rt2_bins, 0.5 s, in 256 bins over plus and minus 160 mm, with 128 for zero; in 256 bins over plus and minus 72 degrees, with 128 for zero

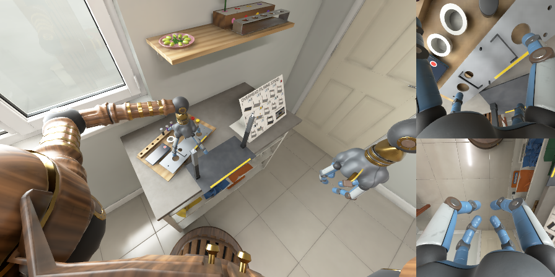R 426 -409 249, 0 0 -100, 100 2 0, 38, tips 0 -29 179, 28 0 179, 0 29 178, -28 0 179. L 618 253 67, 0 0 -100, 91 -42 0, 195, tips 0 110 179, 146 0 158, 0 -110 179, -145 0 159. Base. Camera 109 14 808, 60 13 -79, 21 -98 0

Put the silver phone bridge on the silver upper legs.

0 128 128 128 128 128 128 205 128 128 128 128 128 128 128 128 128 128 128 128 130 129 105 128 128 130 0 128 128 128 128 128 128 128 128 128 128 128 128 128 128 128
